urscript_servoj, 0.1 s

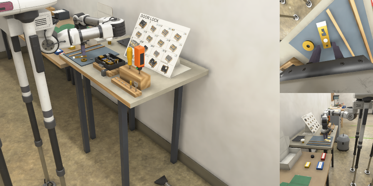R joints 25 95 -92 126 -87 86 -58, 547 239 919, 0 -1 -100, 37 93 -1, 38. Torso joints 660. Base. Camera -283 -1424 1691, 53 68 -51, 79 -62 0
servoj([0.4338, 1.6521, -1.6089, 2.1966, -1.5219, 1.4993, -1.0056])
rq_move(167)
set_torso([0.660])
set_base([0.000, 0.000, 0.0000])

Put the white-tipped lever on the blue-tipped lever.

servoj([0.4319, 1.6076, -1.6445, 2.1928, -1.5784, 1.4969, -1.0046])
set_torso([0.668])
